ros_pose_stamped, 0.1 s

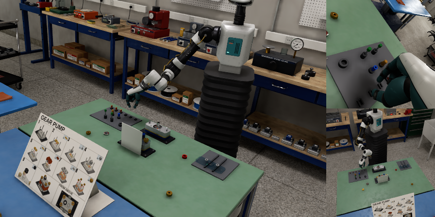R 378 -530 103, 2 -2 -100, 13 -99 2, 7, tips 15 31 125, 16 62 126, 6 44 74, -10 40 66, -21 39 59. Base. Camera 1999 6 905, -89 -19 -43, -25 96 9
pose: {position: {x: 0.3776, y: -0.5304, z: 0.1035}, orientation: {x: 0.998, y: 0.064, z: 0.008, w: 0.012}}
gripper: {position: 0.0067}
thumb: {thumb_x: 0.0150, thumb_y: 0.0312, thumb_z: 0.1247}
index: {index_x: 0.0156, index_y: 0.0619, index_z: 0.1256}
middle: {middle_x: 0.0062, middle_y: 0.0438, middle_z: 0.0742}
ring: {ring_x: -0.0098, ring_y: 0.0402, ring_z: 0.0660}
little: {little_x: -0.0211, little_y: 0.0394, little_z: 0.0593}
base: {forward: 0.0000, left: 0.0000, turn_left: 0.000}

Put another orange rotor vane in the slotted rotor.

pose: {position: {x: 0.3420, y: -0.5895, z: 0.0877}, orientation: {x: 0.996, y: -0.093, z: 0.004, w: 0.007}}
gripper: {position: 0.0070}
thumb: {thumb_x: 0.0149, thumb_y: 0.0304, thumb_z: 0.1249}
index: {index_x: 0.0156, index_y: 0.0620, index_z: 0.1248}
middle: {middle_x: 0.0061, middle_y: 0.0438, middle_z: 0.0743}
ring: {ring_x: -0.0099, ring_y: 0.0407, ring_z: 0.0654}
little: {little_x: -0.0208, little_y: 0.0395, little_z: 0.0593}
base: {forward: 0.0001, left: 0.0000, turn_left: 0.000}
